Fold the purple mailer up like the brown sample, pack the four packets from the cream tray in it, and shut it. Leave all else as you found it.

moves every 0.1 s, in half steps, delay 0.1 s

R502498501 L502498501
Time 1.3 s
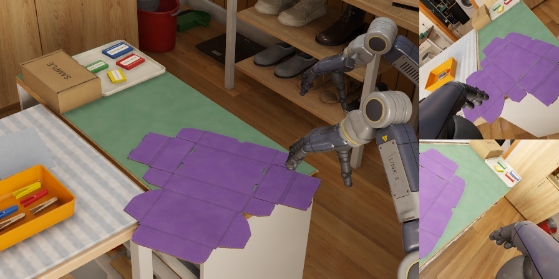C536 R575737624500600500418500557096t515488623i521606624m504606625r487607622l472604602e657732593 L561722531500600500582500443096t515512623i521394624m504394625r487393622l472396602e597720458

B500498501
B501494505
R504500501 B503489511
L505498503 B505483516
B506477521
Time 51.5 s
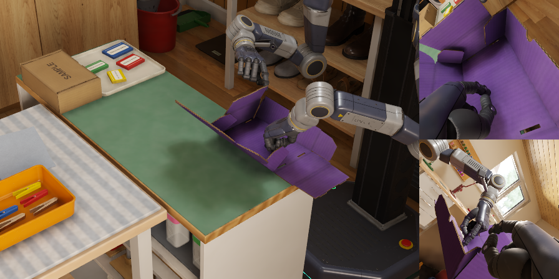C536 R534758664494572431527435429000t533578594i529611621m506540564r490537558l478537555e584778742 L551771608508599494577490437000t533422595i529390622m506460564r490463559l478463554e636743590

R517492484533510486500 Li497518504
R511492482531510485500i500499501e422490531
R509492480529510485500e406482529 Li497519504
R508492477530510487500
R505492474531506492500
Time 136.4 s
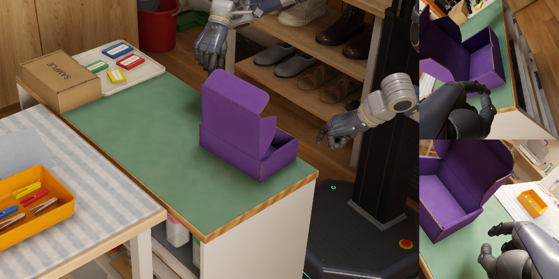C536 R504746666498600493462492408001t531558615i527609623m505539587r490538560l478538554e523743756 L582751586503600499589497455000t533422594i529390621m505459563r490462559l478463555e659746592

Rt489455499m501545514
Rt493479496m501526501
Rr500501501l500500501
Rm500506499r500501501l500500501
Rr500501501
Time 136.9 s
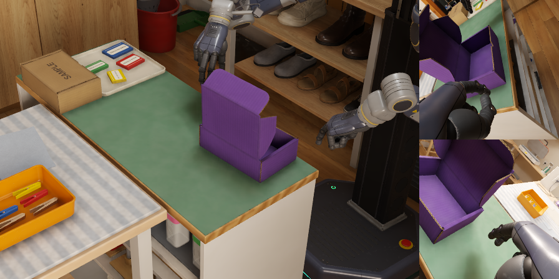C536 R504746666498600493462492408096t515489623i524606624m506605626r490539564l479538558e523743756 L582751586503600499589497455000t533422594i529390621m505459563r490462559l478463555e659746592

Rr500501501l500501501 B505495500
Rr500501501 B516484500
B526474500
L486500505499500498500 B530470500
B526473499
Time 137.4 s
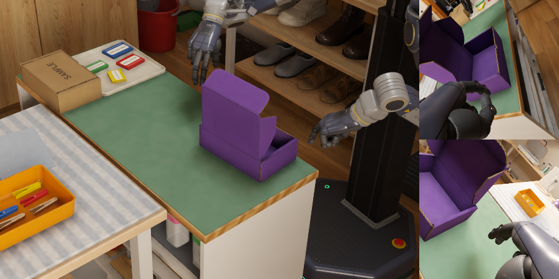C536 R497745667497600493462492408096t515488623i524606624m506606625r490540566l478539560e515743757 L575751587502600499589498455000t533422594i529390621m505459563r490462559l478463555e650746593

B517482500
R516490500501500502500
hold
hold
hold
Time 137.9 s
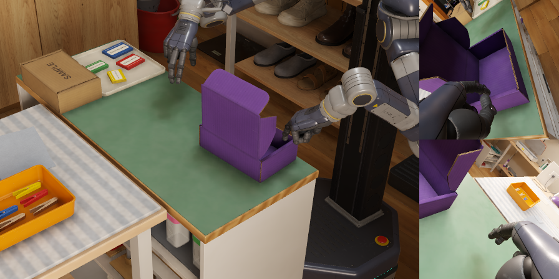C536 R485745669498600493461493408096t515488623i524606624m506606625r490540566l478539560e503742759 L563751590503600498589496455000t533422594i529390621m505459563r490462559l478463555e640746596

hold
hold
hold
hold
hold
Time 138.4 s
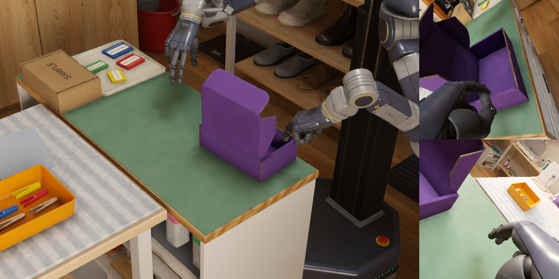C536 R485746669498600493461493408096t515488623i524606624m506606625r490540566l478539560e504742759 L562751590503600499589496455000t533422594i529390621m505459563r490462559l478463555e639746595

hold
R491500512500514500500t500501500i500498501m500499500
R481500524501530498500t500502501m500497500
R480498530501536498500t500504501i500496501
R479498532500534500500t500503501m500497500
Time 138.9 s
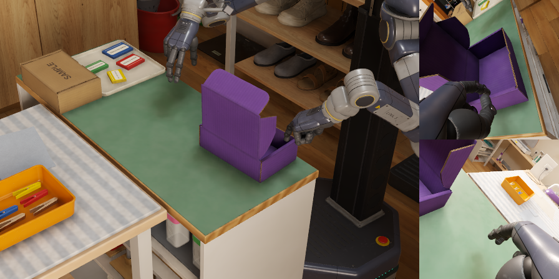C536 R483746671498600494451493413096t515489623i524605625m506605625r490540566l478539560e504743760 L563751589503600499589497455000t533422594i529390621m505459563r490462559l478463555e640746595

R477500531500534500500
R477502531501534498500t500502500i500499500
R477502533501534498500m500498500
R475502533501536498500t500502500i500498500m500497500e500496508
R475502533500534500500t500505501i500497500m500497500e500494508
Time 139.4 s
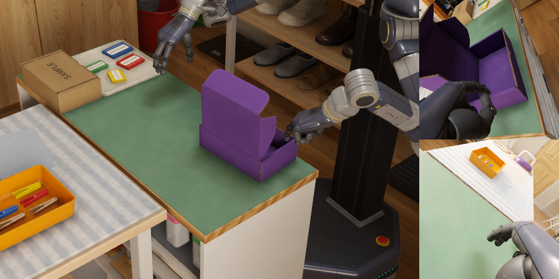C536 R476746680497600495425494434093t515493624i524601625m506602625r490540566l478539560e506744762 L563751590503600499589497455000t533422594i529390621m505459563r490462559l478463555e640746595

R474500535502534501500t500502500m500497500
R474502537502534499500t500505501i500498501
R474502537501534498500t500501500i500498500m500497500
R473502539501534498500t500503500i500497500
R472504538501534498500t500501499i500499499m500497500
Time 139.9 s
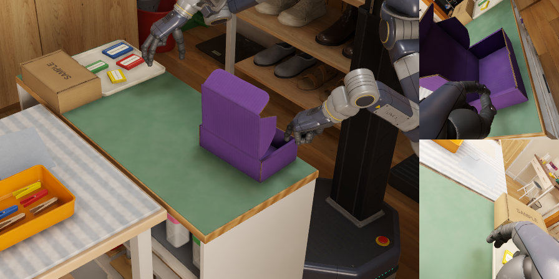C536 R469747689497600496408496462085t515498625i524597626m506598625r490540566l478539560e506743764 L563751590503600499589497455000t533422594i529390621m505459563r490462559l478463555e640746595

R472504538500534500500t500501500i499500500
R472504538500534500500t500507500i500497500m500495500r500500498l501500498e497492503
R471504540502536499500t500502500i500498500m500499500r500500501l501500500
R469502539502534499500t500506500i500496500m500497500r500500499l500500499
R469504539501534498500t499500500i500499500r500500501l500500501
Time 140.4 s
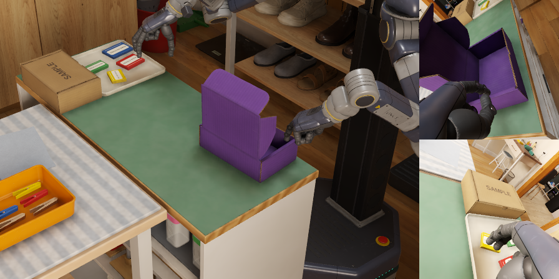C536 R460748700498600498400497495075t515503625i524593625m506593625r490540565l479539559e506742765 L563751590503600499589497455000t533422594i529390621m505459563r490462559l478463555e640746595

R471504540500534500500t500499500m500499500
R471504540500534500500t500503500i500497500m500497500
R469506541501534498500t500500499i500498500m500498500
R469506541502534499500t500503500i500498500m500498500e494488500
R468508543502534501500t500498500e493488502
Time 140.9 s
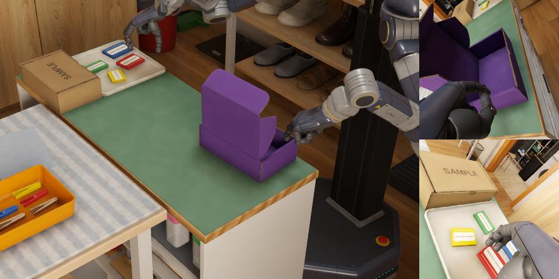C536 R451750711499600499404499528070t515505625i523590625m506590625r490540566l479539560e505742764 L563751590503600499589497455000t533422594i529390621m505459563r490462559l478463555e640746595

R465510547500534500500
R465512549501534498500
R463512548501536498500
R466512545500532500500
R480506528502518501500
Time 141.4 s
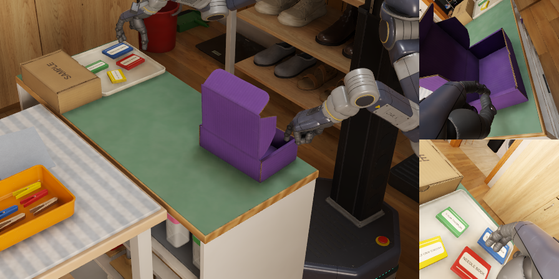C536 R441753724500600500419500558071t515504625i523590625m506590625r490540566l479539560e504740764 L563751590503600499589497455000t533422594i529390621m505459563r490462559l478463555e640746595

R496500509502506501500
hold
hold
hold
hold
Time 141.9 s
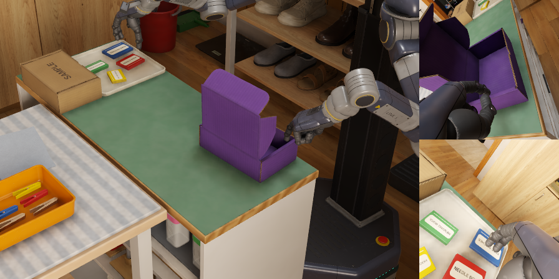C536 R438754727500600500424500565071t515504625i523590625m506590625r490540566l479539560e503739764 L563751590503600499589497455000t533422594i529390621m505459563r490462559l478463555e640746595

R503534503
R506566502500498500500e525532508
R506570502e525532508
R504556501e520526503
R502540501
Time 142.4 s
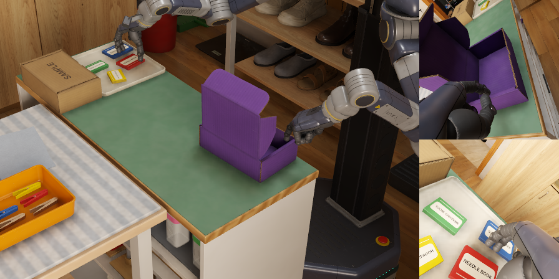C536 R439767727500600500423500564071t515504625i523590625m506590625r490540566l479539560e507744765 L563751590503600499589497455000t533422594i529390621m505459563r490462559l478463555e640746595

R500526500
R501512502
hold
Rm500501501
Rt499504500i500496500m500496501
Ri500495500m500495500
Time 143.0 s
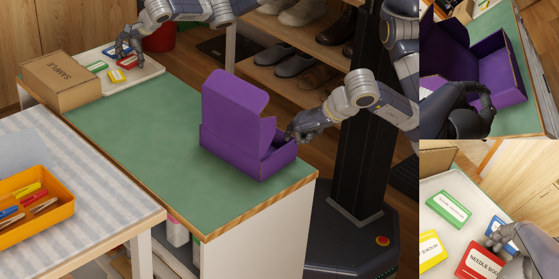C536 R439771728500600501423499564071t515503625i523590625m506589625r490540566l479539560e509747765 L563751590503600499589497455000t533422594i529390621m505459563r490462559l478463555e640746595

Rt500504500i500495500
Rt500505500i500495500m500495500
Ri500495500m500495500
Rt500505500i500495500m500495500
Rt500505500i500495500m500495500
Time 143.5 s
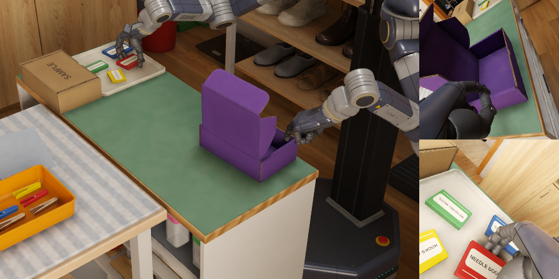C536 R439771728500600500423500564059t515507624i523581625m506582625r490540566l479539560e509747765 L563751590503600499589497455000t533422594i529390621m505459563r490462559l478463555e640746595

Rt500505500i500495500m500495500
Rt500505500i500495500m500495500
Rt500505500i500495500m500495500
Rt500501500i500495500m500501500
Ri500499500m501500500
R502504499t500506500i500498500m500498500l500500499
Rt501511499i500496499m500495499r500500497l500500497
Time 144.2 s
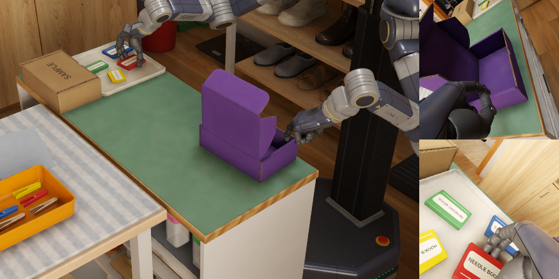C536 R439771728500600500423499564053t515509624i524577626m506578625r490540566l479539560e509747765 L563751590503600499589497455000t533422594i529390621m505459563r490462559l478463555e640746595

R502502499t501514499i500495499m500494499l501500497
R502494501r500500497
R502482501t501513499i499493499m500493499r500500497l501501498
R502464501l500500498
R502448501
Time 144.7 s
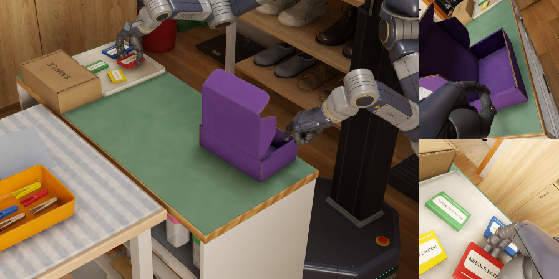C536 R439769727500600500423500564050t515511624i524576625m507576625r490540562l479540556e509747765 L563751590503600499589496455000t533422594i529390621m505459563r490462559l478463555e640746595

R502432501r500500497l500500498
R502426501e473460499
R502452501
R501482502r500501498l500501498
hold
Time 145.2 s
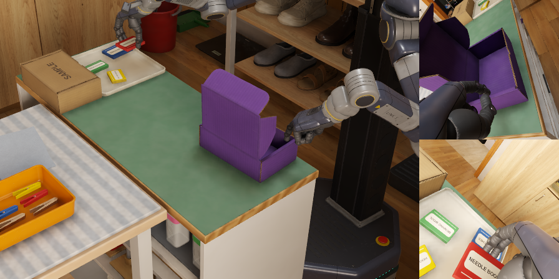C536 R439754727500600500423500564050t515511624i524576625m507576625r491540559l479540553e503739764 L563751590503600499589497455000t533422594i529390621m505459563r490462559l478463555e640746595

hold
R515490483499484502500r499501499l500501499
R530482464498470506500
R538482456498466506500
R539484454499464504500r500502499
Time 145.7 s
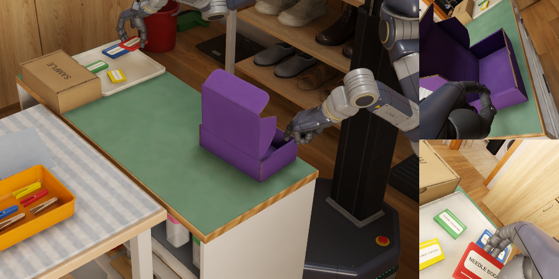C536 R443752722497600500415498552050t515511624i524576625m507576625r490542557l478542551e504740765 L563751590503600499589497455000t533422594i529390621m505459563r490462559l478463555e640746595

R539490452500464506500e505506503
R540494450500466506500e505506503
R541496447499466504500e505510497
R542498443499464504500e504510493
R544498443498464506500e504510493
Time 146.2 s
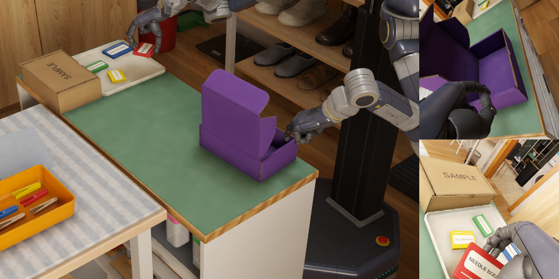C536 R454750708493600498402493521050t515511624i524576625m507576625r490543556l478542551e506742766 L563751590503600499589497455000t533422594i529390621m505459563r490462559l478463555e640746595

R544496441498466506500e501508490
R545498439499466504500e498506485
R545498437499464504500e498504485
R546498435498464506500e496504483
R548498436498466506500e495502480
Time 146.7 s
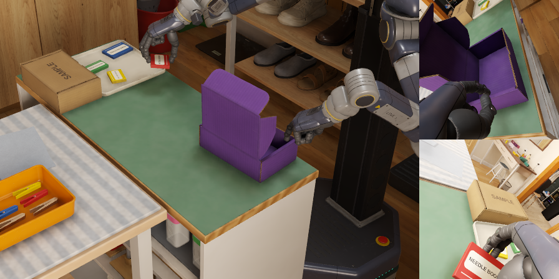C536 R465749690489599495402488487050t515511624i524576625m507576625r490543556l478542551e506744763 L563751590503600499589497455000t533422594i529390621m505459563r490462559l478463555e640746595

R550498436498466506500e493500478
R550498435498464506500e494500476
R552500435499464504500e494500474
R554500436501466504500e493498471
R555498438498466506500e491496471
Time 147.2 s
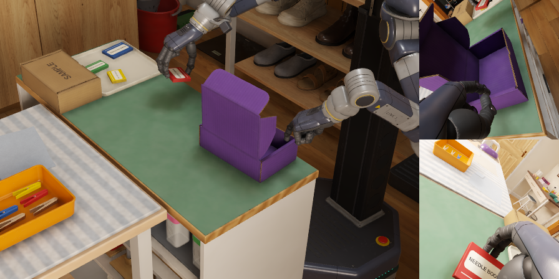C536 R479749671486599490412483455050t515511624i524576625m507576625r490543556l478542551e504745756 L563751589503600499589497455000t533422594i529390621m505459563r490462559l478463555e640746595

R557498438498466506500e491496471
R559498439498466506500e492496467
R565498442498468506500e495498466
R578500454494482507500e500506461
R590500464490494508500e505510450
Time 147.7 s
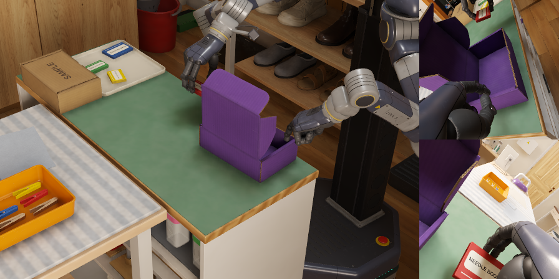C536 R496749654484598485431478431050t515511624i524576625m507576625r490543556l478542551e502743747 L563751589503600499589497455000t533422594i529390621m505459563r490462559l478463555e640746595

R590498457492500508500e504504431
R583498445494500507500e504494412
R575500435e509488403
R568502429501500498500e514482398
R561504423509500490500e521474394
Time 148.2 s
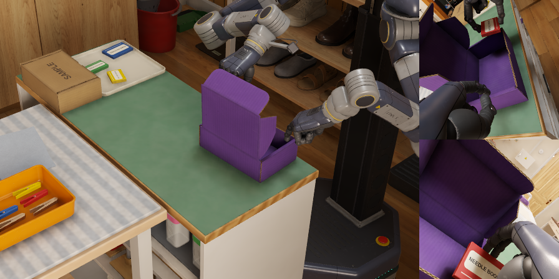C536 R519749639479596480434471431050t515511624i524576625m507576625r490543556l478542551e503743726 L563751589503600499589497455000t533422594i529390621m505459563r490462559l478463555e640746595

R550510418518500480500e531470396
R527522418523500477500
R507534427523500477500
R496548451515500481500
R493558478509498490500
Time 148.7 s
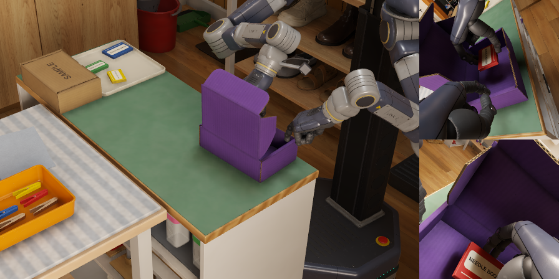C536 R528756617497600498430496429050t515511624i524576625m507576625r490543556l478542551e511736701 L563751589503600499589497455000t533422594i529390621m505459563r490462559l478463555e640746595

R495560495
R496556499
R498542501e501516513
R499526502
hold
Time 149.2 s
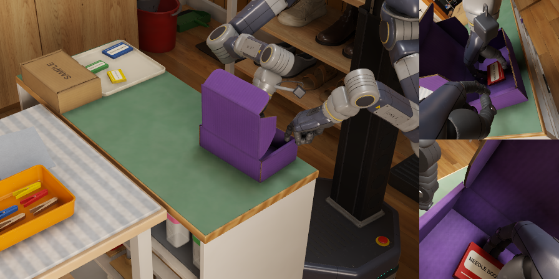C536 R527770615500600500430500428050t515511624i524576625m507576625r490543556l478542551e514742703 L563751589503600499589497455000t533422594i529390621m505459563r490462559l478463555e640746595

R501502504
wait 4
R499498502
L499496504
hold
Ri500494500m499493498
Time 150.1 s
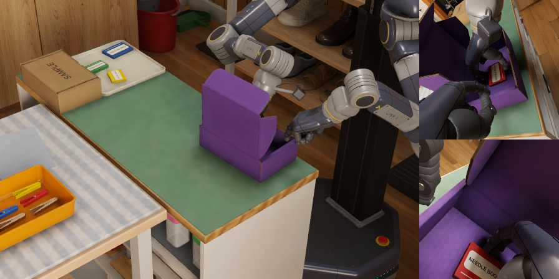C536 R527771615500600500431500428050t515511624i524576625m507576625r490543556l478542551e514742703 L563751589503600499589497455000t533422594i529390621m505459563r490462559l478463555e639746595

hold
hold
Rt500507499i500497499m500497499
Rt500501500i500500499m501500500
Rt500499500i500502500m500502500
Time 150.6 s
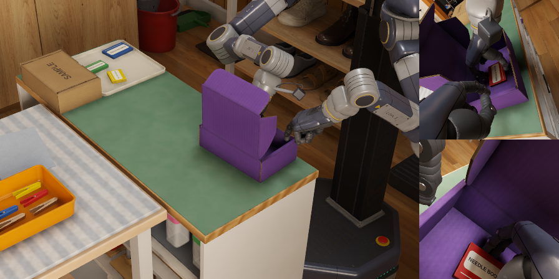C536 R527771615500600500431500428050t515511624i524576626m506576625r490543556l478542551e514742703 L563751589503600499589497455000t533422594i529390621m505459563r490462559l478463555e639746595

Rt500498500i500503500m500503500
Rt500497500i500504500m500504500
Rt500493500i500509500m500510500r500499502l500499501
Rt500494500i500509500m500510500r500500504l500499503
Rt500498500m500507500r500499504l500499503
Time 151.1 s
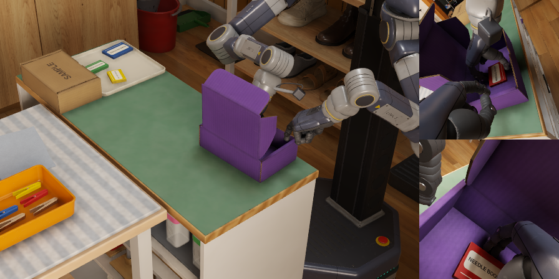C536 R527771615500600500431500428060t515507624i524582625m506582625r490543556l478541551e514742703 L563751589503600499589497455000t533422594i529390621m505459563r490462559l478463555e639746595

Rr500498506l501499505
Rr500498505l500500503
R501486504r500500503l500500503
R501468504r500500502
R501448504r500500502l500500502
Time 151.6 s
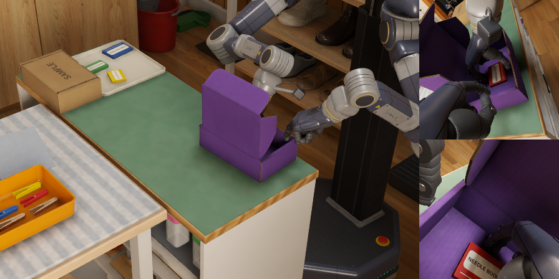C536 R527770615500600500430500428069t515504624i524588625m506589625r490541564l478540557e513742703 L563751589503600499589497455000t533422594i529390621m505459563r490462559l478463555e639746595

R502432507
R508428525r500499501
R516436552l501499501e484480506
R509452577500502500500e476492527
R497472592e475510547
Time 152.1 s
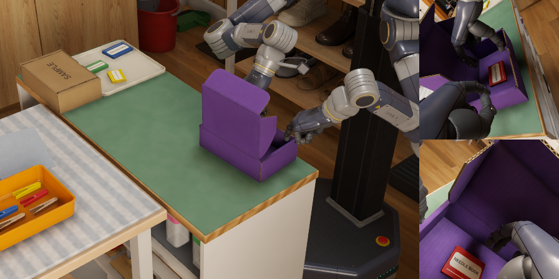C536 R529753621500600500431500428069t515505624i524588625m506589625r490540566l478540559e511736701 L563751589503600499589497455000t533422594i529390621m505459563r490462559l478463555e639746595

R476488593e475520564
R453496585e474522576
R436500578e476522583 L501500502
R428500572e482520586
R426498570500506500500e490516578
